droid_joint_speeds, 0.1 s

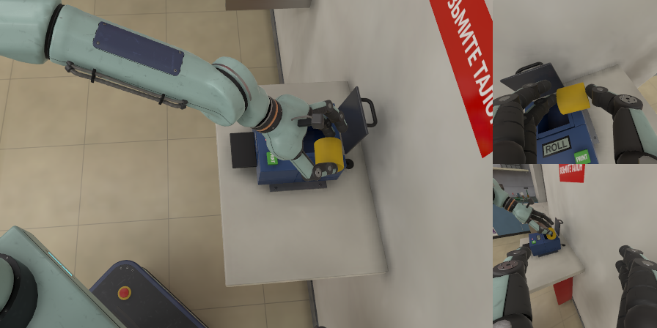R joints 69 -20 6 137 52 80 -62, 419 -423 299, 89 31 -33, 31 -95 -3, 152, tips 0 -92 177, 15 90 178, -15 90 178. L joints -6 45 34 92 133 -25 -80, 691 -171 183, 45 -58 -68, -85 -51 -12, 56, tips 0 31 180, 15 -52 178, -15 -44 182. Torso joints 503. Camera 322 -230 887, 32 22 -92, 64 -76 4

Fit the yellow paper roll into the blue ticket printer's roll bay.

[0.00, 0.00, -0.01, 0.00, -0.01, 0.01, 0.00, 0.00, 0.000, 0.000, 0.000, 0.000, 0.000, 0.000, 0.000, 0.000, 0.000, 0.17, 0.06, 0.01, -0.21, 0.08, -0.14, -0.19, 0.73, 0.000, 0.000, 0.000, 0.000, 0.000, 0.000, 0.000, 0.000, 0.000, -0.002]
